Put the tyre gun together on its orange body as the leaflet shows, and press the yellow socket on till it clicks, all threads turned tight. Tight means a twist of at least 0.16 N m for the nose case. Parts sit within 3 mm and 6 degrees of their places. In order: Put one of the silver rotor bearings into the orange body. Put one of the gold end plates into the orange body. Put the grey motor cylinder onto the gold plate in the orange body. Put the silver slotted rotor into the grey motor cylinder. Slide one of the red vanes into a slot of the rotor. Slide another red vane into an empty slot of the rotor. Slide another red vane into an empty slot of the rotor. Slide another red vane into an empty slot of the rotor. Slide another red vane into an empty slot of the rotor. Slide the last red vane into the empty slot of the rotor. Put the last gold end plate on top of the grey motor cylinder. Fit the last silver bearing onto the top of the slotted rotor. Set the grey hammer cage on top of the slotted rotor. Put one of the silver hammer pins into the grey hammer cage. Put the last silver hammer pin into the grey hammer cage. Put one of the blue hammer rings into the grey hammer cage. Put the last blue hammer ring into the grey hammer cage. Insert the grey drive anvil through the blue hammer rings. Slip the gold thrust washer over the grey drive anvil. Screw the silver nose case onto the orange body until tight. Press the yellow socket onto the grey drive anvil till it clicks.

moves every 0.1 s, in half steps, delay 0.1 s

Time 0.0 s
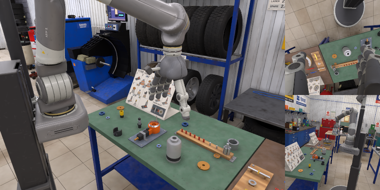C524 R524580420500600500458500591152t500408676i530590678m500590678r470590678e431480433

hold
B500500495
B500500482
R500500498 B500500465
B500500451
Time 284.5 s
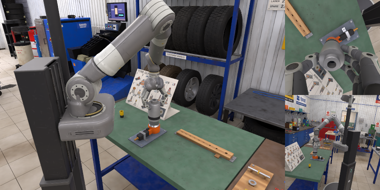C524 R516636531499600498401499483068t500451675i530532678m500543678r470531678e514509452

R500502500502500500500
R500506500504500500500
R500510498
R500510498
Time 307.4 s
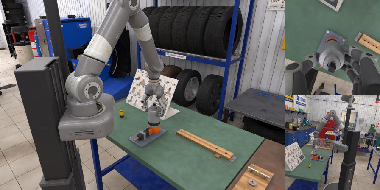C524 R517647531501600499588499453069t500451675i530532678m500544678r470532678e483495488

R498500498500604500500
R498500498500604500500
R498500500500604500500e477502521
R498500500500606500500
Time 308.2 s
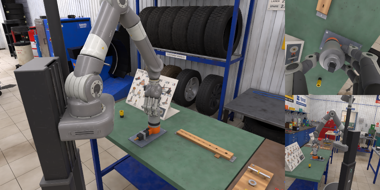C524 R516647531499600499446499416069t500451675i530532678m500544678r470532678e470497499

R500500500500524500500
hold
hold
Rt500511499i500494499m500495500r500494499
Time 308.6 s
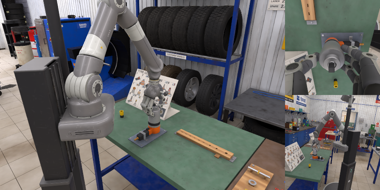C524 R516647531499600500423499436069t500451675i530532678m500544678r470532678e468497501

Rt500502500i500499500m500499500r500499500
Rt500499500i500501500m500501500r500501500
Rt500498500i500502500m500502500r500502500
Rt500497500i500503500m500503500r500504500
Rt500494500i500509500m500506500r500509500
Rt500491500i500518499m500508500r500519499
Rt500495500m500504500r500515500
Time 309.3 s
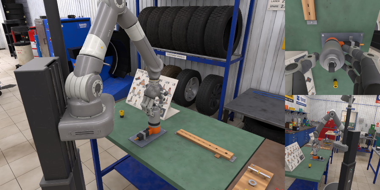C524 R516647531499600500424499435077t500447676i530537678m500548678r470537678e468497501

Rt500501500i500509500m500501500r500509500
Rt500504500m500499500
R500500500500484500500
R500500500500444500500
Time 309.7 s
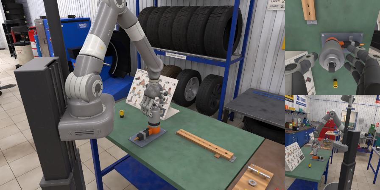C524 R516647531499600500424499435084t500444676i530552678m500552678r470551678e468497501

R502500498500412500500
R502498498500402500500
R502498498500400500500e531494469
R500500500500400500500
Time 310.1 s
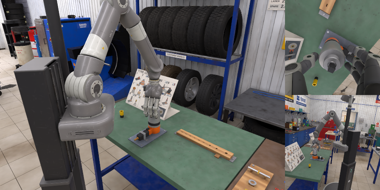C524 R517647531500600499472499404082t500446676i530552678m500552678r470551678e472496498

R502500500502400500500
R502500500502400500500
R502500500500402500500
R500500500500402500500
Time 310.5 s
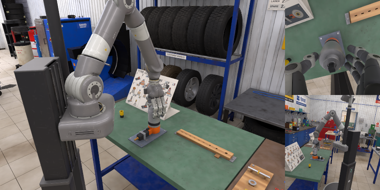C524 R517647531501600500549499413082t500446676i530552678m500552678r470551678e479495491

R500500500500400502500
R502498500500400502500
R502498502500400500500
R500500502500400500500
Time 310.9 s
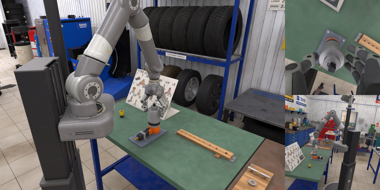C524 R517647531500600500596500473082t500446676i530552678m500552678r470551678e484496486

R498502502500402500500
R500500500500402500500
R500500500500416500500t500505500i500495500m500495500r500495500
R500500500500456500500
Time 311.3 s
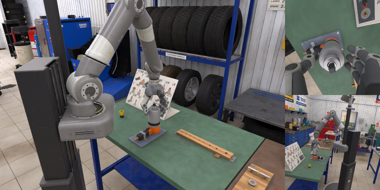C524 R517647531501600500587499549082t500446676i530552678m500552678r470551678e490497481

Rt500505500i500495500m500495500r500495500
Rt500500501i500495500m500495500r500495500
Rt500499500i500495500m500495500r500495500
Ri500495500m500495500r500495500
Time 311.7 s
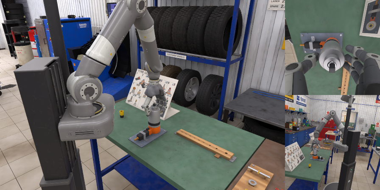C524 R517647531501600500576499565074t500449676i530546678m500546678r470546678e491497480

Ri500495500m500500499r500495500
Ri500495500m500501500r500495500
Ri500495500r500495500
Ri500495500r500495500
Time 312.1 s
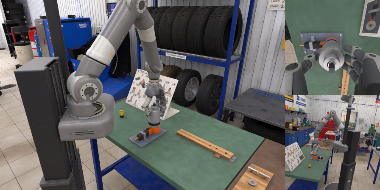C524 R517647532501600500576499564074t500448676i530540678m500545678r470540678e491497480

Ri500494500r500495500
Ri500494500r500495500
Ri500494500r500495500
Ri500499500r500495500
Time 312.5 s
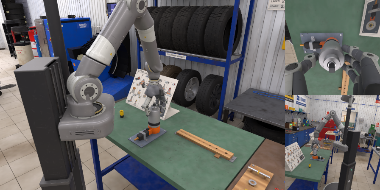C524 R517647532501600500577499564074t500448676i530534678m500545678r470534678e491497480

Rr500499500
Rt500506500i500496499m500497500r500498499
Rt500514499i500492498m500493499r500494498
Rt500519497i500489497m500490498r500490497
hold
Rt500519497i500488497m500490499r500489498
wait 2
R500498500500522500500
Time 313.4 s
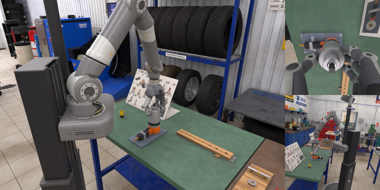C524 R517647532501600500577499564069t500451676i530532678m500543678r470531678e491497480

R500498498500542500500
R500498498500548500500e496498506
R500498498500550502500
R500498498500552502500
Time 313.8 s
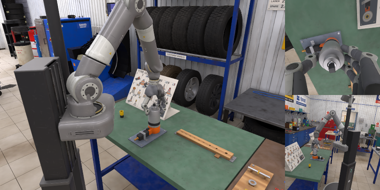C524 R517647531501600500591499543069t500451676i530532678m500543678r470531678e490497481

R500498498500550500500
R500498500500550500500
R500498500500550500500
R500498500500548500500
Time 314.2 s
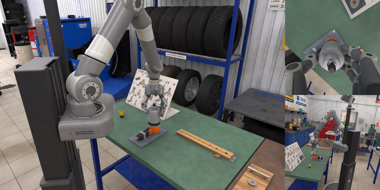C524 R517647531501600500600499504069t500451676i530531678m500543678r470531678e487496484

R500498500500548500500
R500498500500550500500
R498498500500550500500
R498498500502550500500
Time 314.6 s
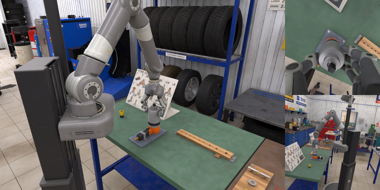C524 R517647531501600499594499465069t500451676i530531678m500543678r470531678e484496487

R500498500502550500500
R500498500500550500500
R498498500500550500500
R498498500500550500500
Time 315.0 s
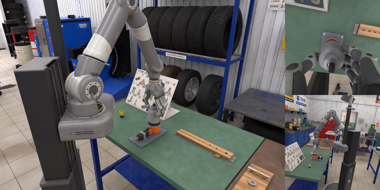C524 R517647531501600499573499432069t500451676i530531678m500543678r470531678e481495490

R498498500500550500500
R498498500500552500500
R498500500500498500500i500493498r500486496
hold
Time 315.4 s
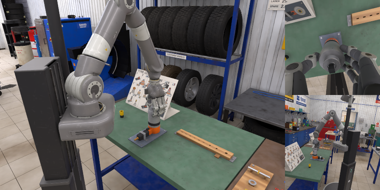C524 R518647531501600499543499410069t500451676i530528678m500543678r470534679e478495492

hold
hold
hold
R496500498500512500500
